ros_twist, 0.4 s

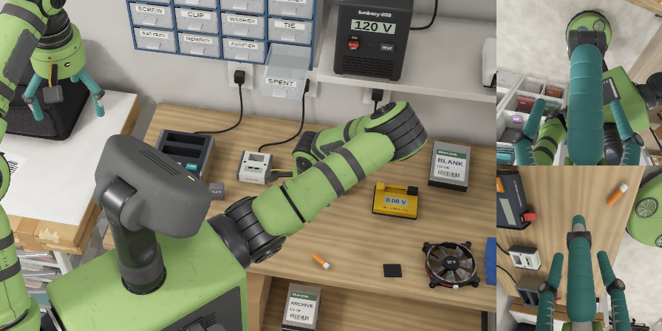R 259 -502 170, 9 -15 -98, -98 17 -12, 55. L 347 -38 681, 0 0 -100, 0 -100 0, 102. Camera -547 178 1529, 55 -34 -76, -55 -83 -2

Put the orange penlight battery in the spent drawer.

right_twist: {linear: {x: -0.110, y: 0.020, z: -0.166}, angular: {x: 0.26, y: 0.14, z: -0.26}}
right_gripper: {position: 0.055}
left_twist: {linear: {x: 0.000, y: 0.000, z: 0.000}, angular: {x: 0.00, y: 0.00, z: 0.00}}
left_gripper: {position: 0.102}
